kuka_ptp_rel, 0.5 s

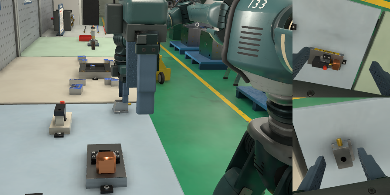R joints 95 82 -113 113 -97 73 -154, 367 -400 56, 0 0 -100, -10 100 0, 60. L joints 128 65 -110 101 -72 101 -145, 421 351 293, 0 0 -100, 0 100 0, 110. Torso joints 440. Base. Camera 486 802 423, -16 -94 -29, -99 16 3

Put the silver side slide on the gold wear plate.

R: PTP_REL {A1 -2.59, A2 -1.88, A3 -0.88, A4 -1.77, A5 -1.07, A6 -3.80, A7 -0.95}
R: GRIP(44.8)
